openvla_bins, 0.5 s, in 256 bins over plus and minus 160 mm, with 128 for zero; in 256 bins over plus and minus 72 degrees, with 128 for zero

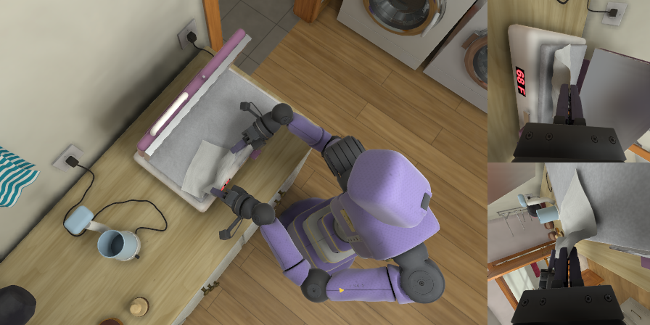R -25 -40 1110, -77 56 31, 39 2 92, 2. L -82 87 1075, -75 -29 59, -43 -46 -78, 2. Camera 1214, -1 -27 -96

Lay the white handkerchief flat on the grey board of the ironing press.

160 150 151 133 131 109 0 163 147 152 123 135 121 0
